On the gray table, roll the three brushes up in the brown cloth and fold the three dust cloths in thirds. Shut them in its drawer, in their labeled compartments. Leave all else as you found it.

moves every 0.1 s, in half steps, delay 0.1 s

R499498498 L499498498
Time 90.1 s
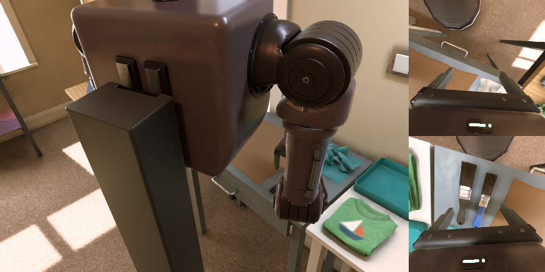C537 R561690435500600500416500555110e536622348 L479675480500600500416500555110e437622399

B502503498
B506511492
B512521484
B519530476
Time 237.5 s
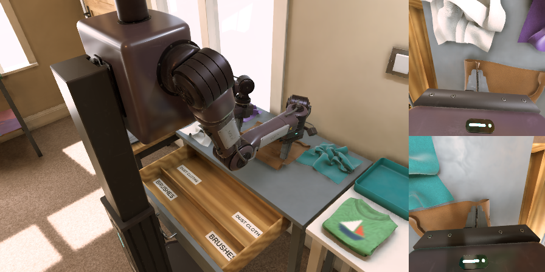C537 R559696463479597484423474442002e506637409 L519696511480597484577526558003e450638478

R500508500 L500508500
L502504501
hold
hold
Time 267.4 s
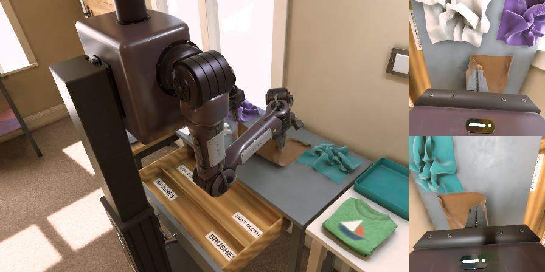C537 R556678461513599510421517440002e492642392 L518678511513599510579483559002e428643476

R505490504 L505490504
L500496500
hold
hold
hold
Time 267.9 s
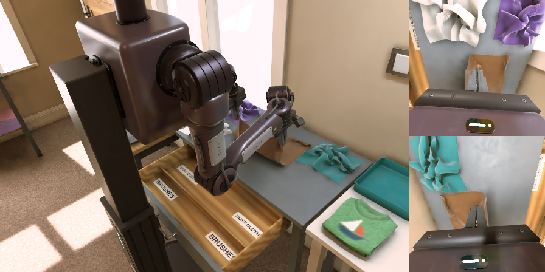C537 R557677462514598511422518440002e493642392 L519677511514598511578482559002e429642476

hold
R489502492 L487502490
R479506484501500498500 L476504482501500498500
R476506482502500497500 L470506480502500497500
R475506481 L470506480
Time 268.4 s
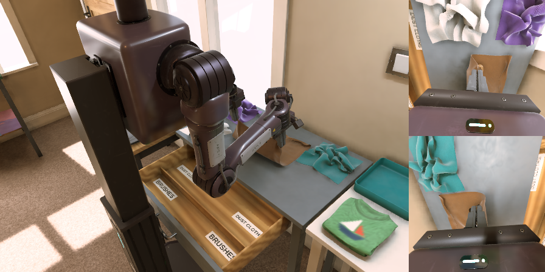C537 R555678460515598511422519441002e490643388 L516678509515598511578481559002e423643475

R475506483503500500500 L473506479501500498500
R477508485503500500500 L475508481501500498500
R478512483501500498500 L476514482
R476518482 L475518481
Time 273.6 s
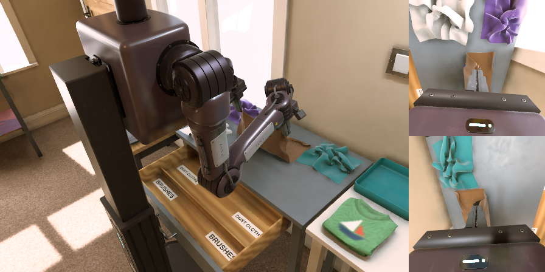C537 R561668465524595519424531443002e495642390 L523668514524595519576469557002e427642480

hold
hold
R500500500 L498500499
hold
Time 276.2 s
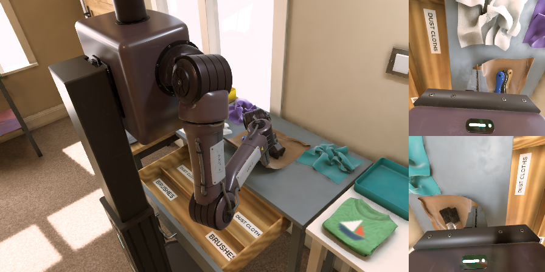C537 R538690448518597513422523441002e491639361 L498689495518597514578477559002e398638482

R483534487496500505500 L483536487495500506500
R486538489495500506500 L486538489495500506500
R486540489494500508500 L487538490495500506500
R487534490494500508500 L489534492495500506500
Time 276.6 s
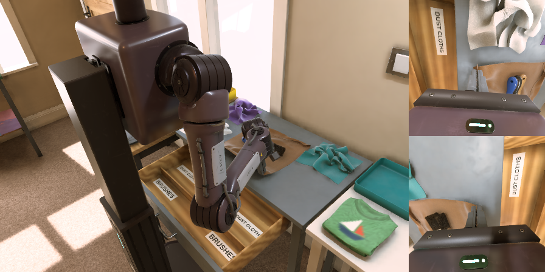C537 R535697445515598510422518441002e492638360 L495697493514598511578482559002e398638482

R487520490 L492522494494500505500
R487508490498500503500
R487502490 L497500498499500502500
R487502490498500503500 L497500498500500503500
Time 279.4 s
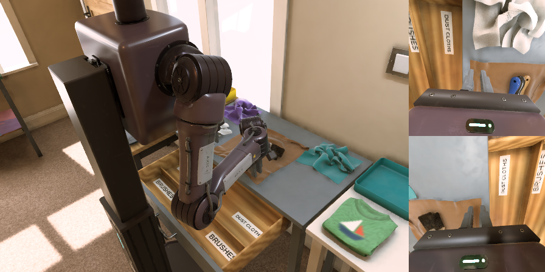C537 R530693442509599506421511440016e480639364 L493693492508599506579490560016e401639471

hold
hold
hold
hold
R500500497
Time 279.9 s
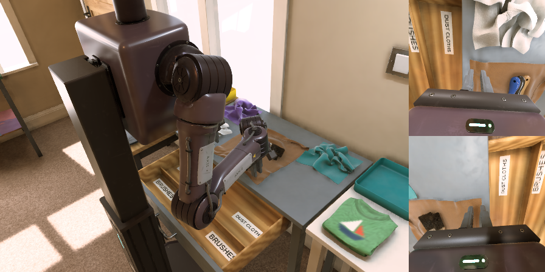C537 R530693442509599506421511440016e480639364 L493693492508599506579490560016e401639471

hold
hold
hold
R507498528500500503540 L512494517
R518496556499500504540 L528490536
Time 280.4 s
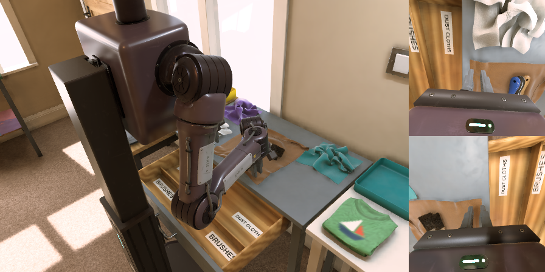C537 R530693442509599506421510440016e481640367 L494693492508599506579490560016e403640471

R523494568498500503540 L534490544
R523494568498500503540 L534490544
R521494564498500503540 L534488541
R520494563498500503540 L531488539501502498500
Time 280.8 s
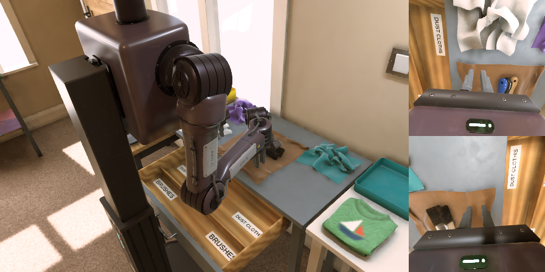C537 R535692455506600505420507440028e485642379 L501691501508599506579490560016e411642470

R521494564498500503540 L531488539
R521494564498500503532 L531488541
R523494565498500503500 L533490543
R523494565498500503500 L534490541
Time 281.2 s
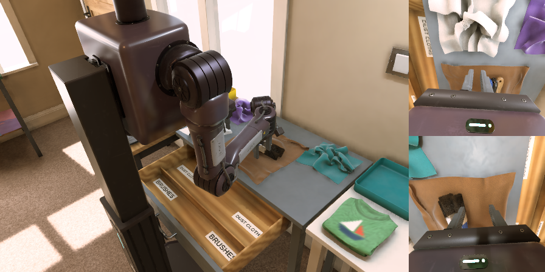C537 R541691471502600502420503440068e496642397 L509689511509599506580489559016e424643473

R521492564498500503500 L534488541
R521496561 L531488539
R520510550502500501500 L517492523
R514522538502500501500
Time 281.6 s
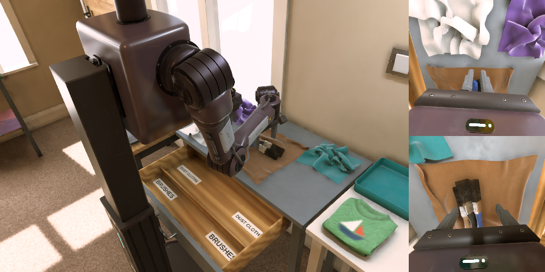C537 R545691484500600500420500440088e503639406 L515687519509599506580489559016e431642476

R507516518
R500504503
hold
hold
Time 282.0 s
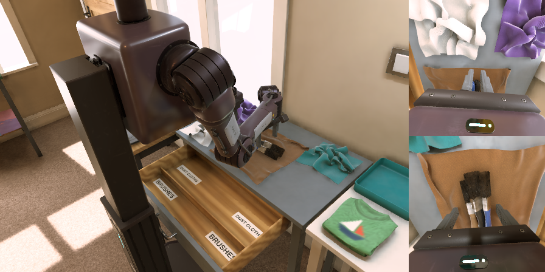C537 R548694489500600500420500440088e507636410 L516686520509599506580489559016e432642477

hold
R500504497
R500508497
R500510497
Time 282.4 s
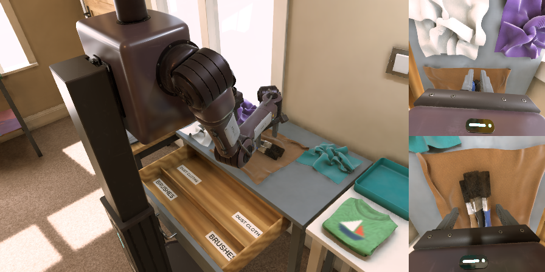C537 R547695489500600500420500440088e507636410 L516686520509599506580489560016e432642477

R500510497
R500510497
R500508497
R500508497
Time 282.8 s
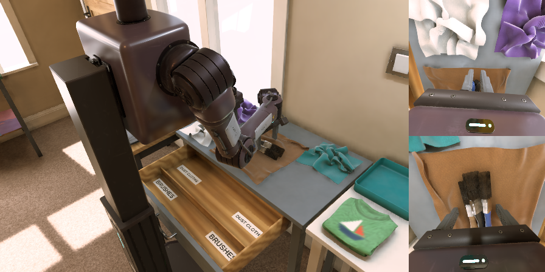C537 R548697489500600500420500440088e508636410 L516686520509599506580489560016e432642477

R500510497
R500510497
R501510498
R500508500
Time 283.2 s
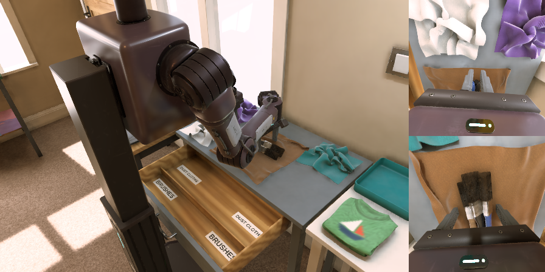C537 R548700489500600500420500440088e509636409 L516686520509599506580489560016e432642477

R498508499
R498510499
R500510497
R500506497
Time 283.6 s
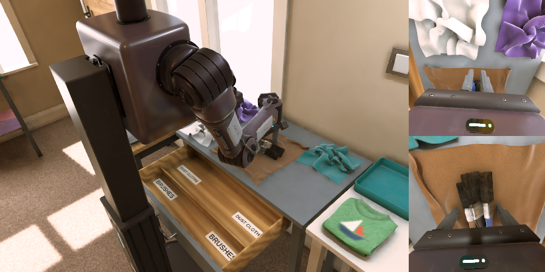C537 R548702489500600500420500440088e510636409 L516686520509599506580489560016e432642477

hold
hold
hold
hold
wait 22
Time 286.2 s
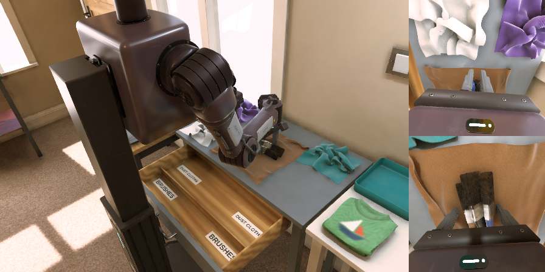C537 R548703489500600500420500440088e510636409 L516686520509599506580489560016e432642477

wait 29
R500498500498500499497
R502498501498500499509
R502498501
R502498501500500500497
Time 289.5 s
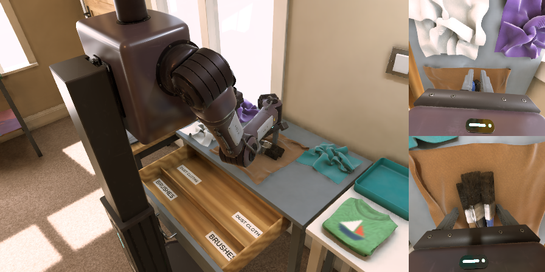C537 R548703489500600500420500440085e511636410 L516686520509599506580489560016e432642477

R502498501
R502498501
R502498501
R503498502501500498497
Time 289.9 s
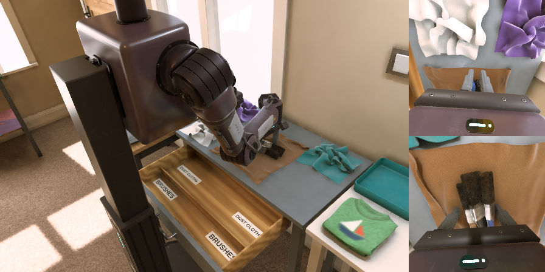C537 R549703490500600499420500440082e511635410 L516686520509599506580489560016e432642477

hold
R503498500500500500497
R503498500
R502498501500500500497
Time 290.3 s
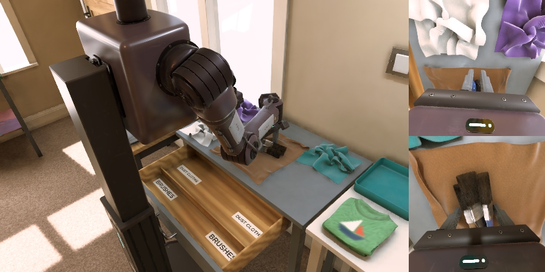C537 R550703490501600500420500440077e512635411 L516686520509599506580489560016e432642477

hold
R498500499500500500497
hold
R500498497500500500497
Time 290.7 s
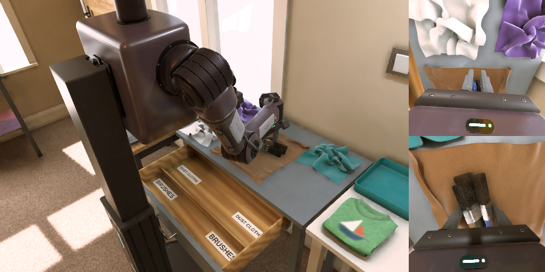C537 R550703491500600499420500440071e512635411 L516686520509599506580489560016e432642477

hold
R498498499500500500497
hold
R498498499500500500497
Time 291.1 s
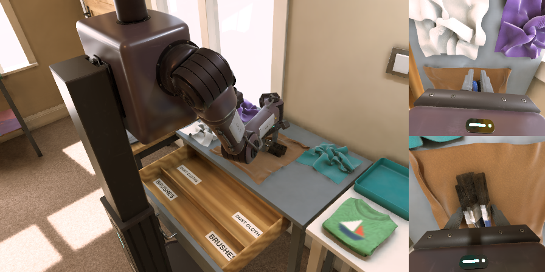C537 R550703491500600499420500440065e512635412 L516686520509599506580489560016e432642477

hold
R500498497502500501497
hold
R500498497501500498497
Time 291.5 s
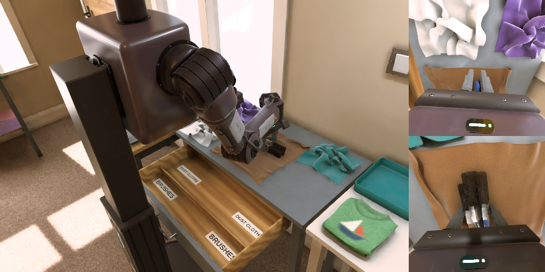C537 R550703491500600500420500440059e512635411 L516686520509599506580489560016e432642477

hold
R498500499500500500497
hold
R498498499500500500497
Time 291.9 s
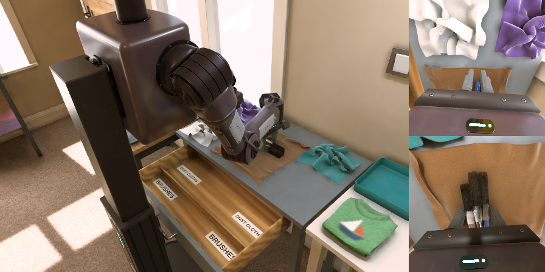C537 R550703491500600500420500440054e512635411 L516686520509599506580489560016e432642477

hold
hold
R498498496500500500496
R498498496500500500509
hold
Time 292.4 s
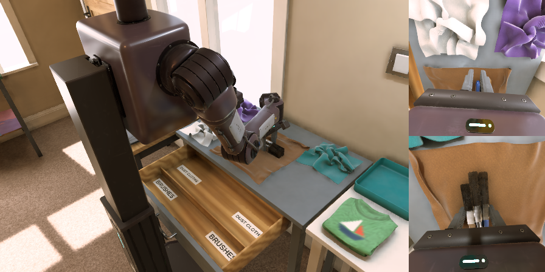C537 R550703491500600500420500440053e512635411 L516686520509599506580489560016e432642477

hold
hold
hold
hold
hold
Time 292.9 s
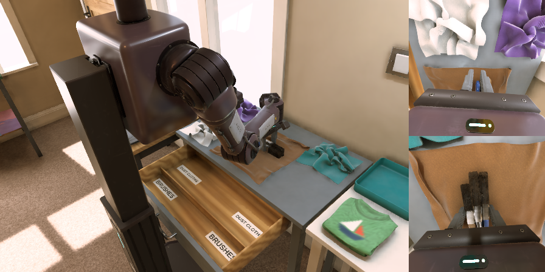C537 R550703491500600500420500440053e512635411 L516686520509599506580489560016e432642477

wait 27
R498498499500500500514
R498498499500500500509
hold
hold
hold
hold
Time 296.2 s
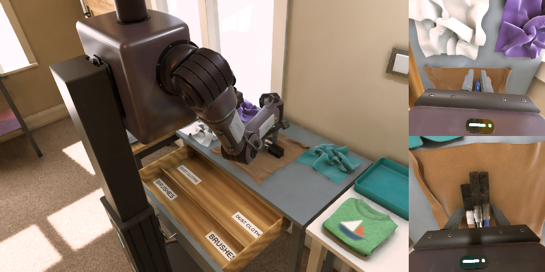C537 R550703491500600500420500440065e512635411 L516686520509599506580489560016e432642477

hold
hold
R500484497
R500470497
R498464499
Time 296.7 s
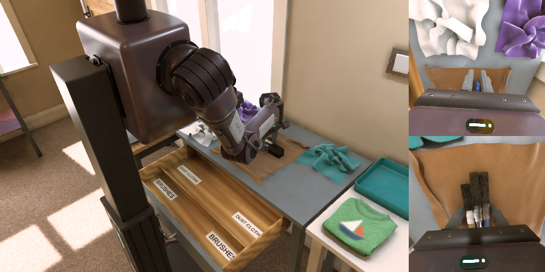C537 R550702491500600500420500440062e512635411 L516686520509599506580489560016e432642477

R498466499
R501466498
R501468498
R498478499
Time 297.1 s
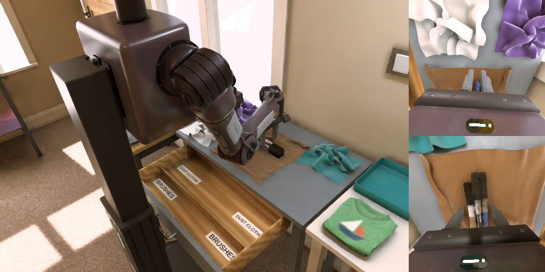C537 R550693491500600500420500440062e509635412 L516686520509599506580489560016e432642477

hold
hold
hold
R524500498500502500497 L526504502499500502520
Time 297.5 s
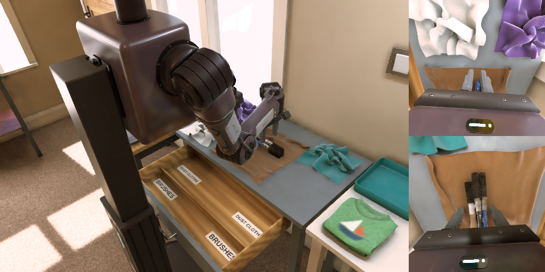C537 R550692491500600500420500440062e509635412 L516686520509599506580489560016e432642477

R547502498500502500496 L552510507498498503500
R558502499502500501509 L566512510496498505500
R557502498502500501497 L564512511496500505500
R554502498 L561510509498500503500
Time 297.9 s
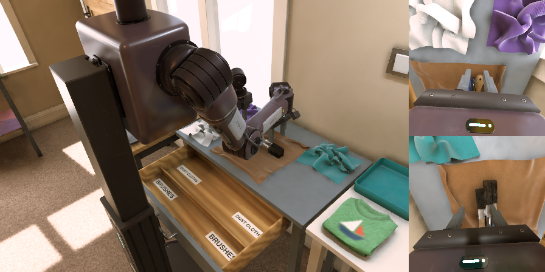C537 R560693491499600500420500440058e514633414 L527689522506600504579493560035e441640482

R552500497501500498497 L558508507498500503500
R554500496 L560508508498500503500
R554502496500500500497 L560510508498500503500
R554502498 L561512509496500502500
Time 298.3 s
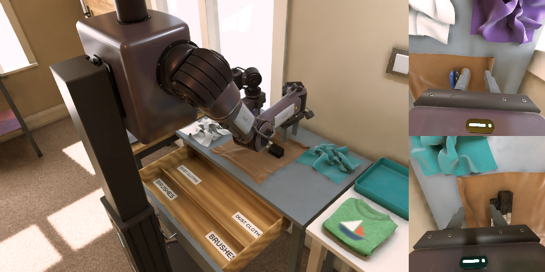C537 R574694491499600500420500440058e524627418 L543692525502600502580498561036e458632491

R550500498 L557510508496500502500
R530498497501500498496 L534504506499500502500
R507498498501500498509 L507498500
R495496496498500499497
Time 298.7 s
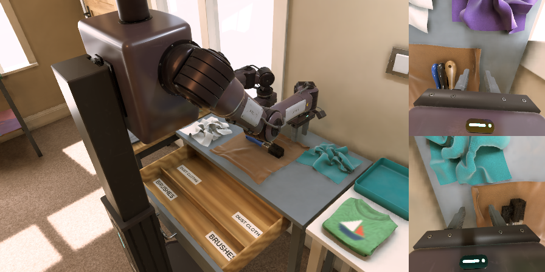C537 R581694491499600501420500440054e529623420 L551694526500600500580500561036e467626495

hold
hold
R498500499500500500497
R498498499500500500497
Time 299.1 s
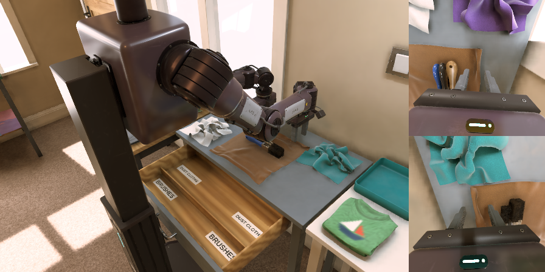C537 R581694490500600500420500440051e529622420 L551694526500600500580500561036e467626495

hold
hold
R497498498500500500497
hold
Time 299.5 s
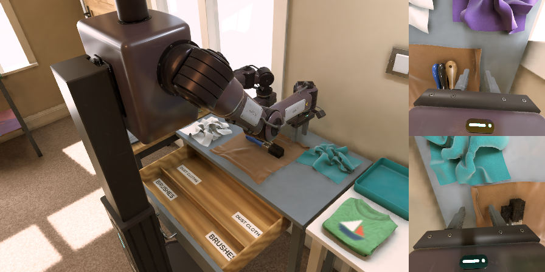C537 R581694490500600500420500440048e529622420 L551694526500600500580500561036e466626495

R497498498500500500497
hold
R497498498501500498497
hold
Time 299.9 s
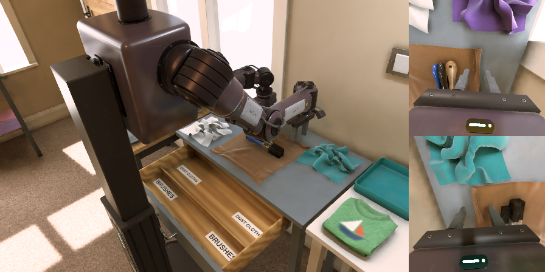C537 R581694490500600500420500440051e529622420 L551694526500600500580500561036e466626495

hold
R498496499500500500497
R498498499500500500497
hold
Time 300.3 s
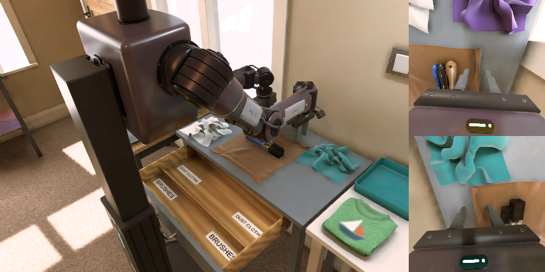C537 R581694490500600500420500440048e529623420 L551694526500600500580500561036e466626495

hold
R497496498500500500496
hold
hold
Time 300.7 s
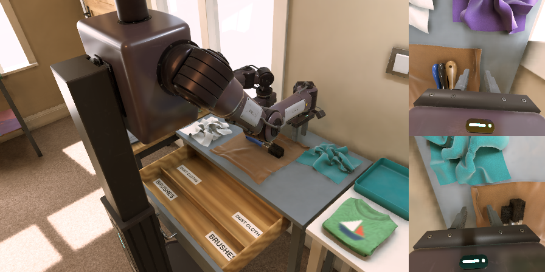C537 R581694490500600500420500440045e529623420 L551694526500600500580500561036e467626495

hold
R498498499500500500497
hold
R497498498500500500496 L498498499500500500503
R497502498 L498502499
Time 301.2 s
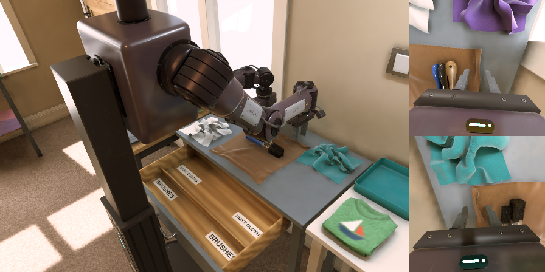C537 R581694491500600500420500440041e529622420 L551694526500600500580500561036e467626495

R498506499500500500496 L496506499
R498508499 L494508498
R498508499 L494508498500500500495
R498508499 L496508499
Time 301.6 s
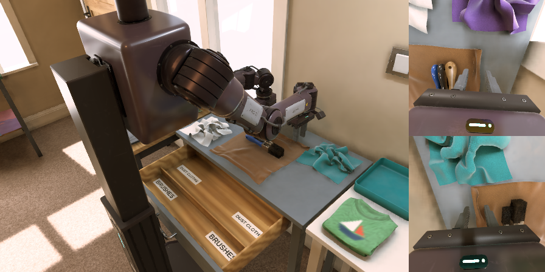C537 R581696491500600500420500440033e530622420 L551696526500600500580500561039e466626495

R500508497 L494508501
R500508497 L494510501500500500505
R498508499 L494510498
R498508499 L497508498
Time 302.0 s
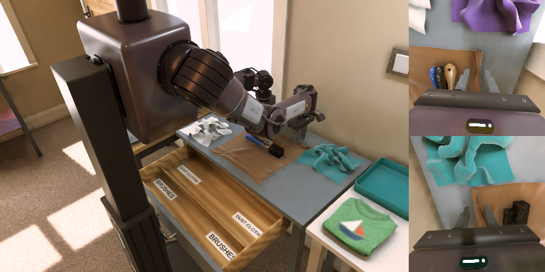C537 R582698491500600500420500440033e530621421 L550698526500600500580500561034e466626495

R498508499503498500500 L496508499
R498508499 L496508499
R498510496500500500500 L494508498
R500508497 L494508498
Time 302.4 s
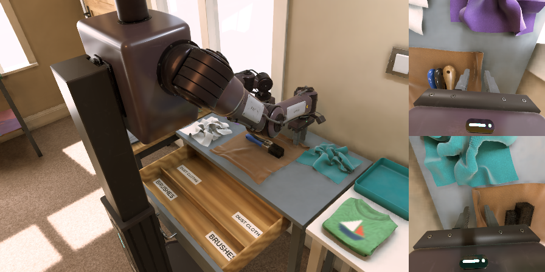C537 R582700491500600501420500440033e531620421 L550700526500600500580500561034e467625496

R498508499 L496510499
R498508499 L496508499
R498506496 L496506499
L497504498
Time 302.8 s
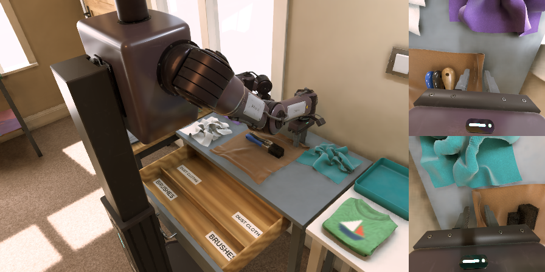C537 R582703491500600500420500440033e532619422 L549703526500600500580500561034e467625496

hold
R497498498
hold
hold
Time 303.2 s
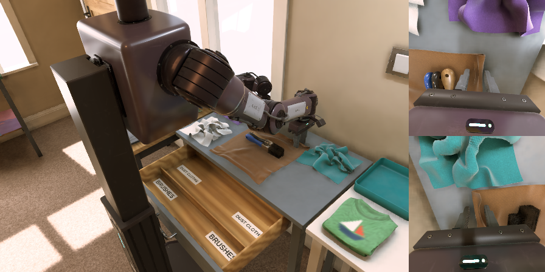C537 R582704491500600500420500440033e532619422 L549703526500600500580500561034e467625496

hold
hold
R495494496 L497496498
hold
hold
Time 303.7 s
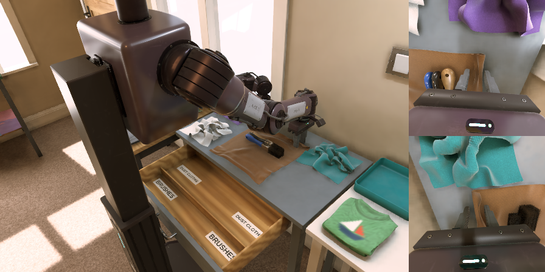C537 R582703491500600500420500440033e532619422 L549703526500600500580500561034e467625496

hold
R497496498500500500496 L497498498500500500496
hold
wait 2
R497496498500500500496 L496498499500500500496
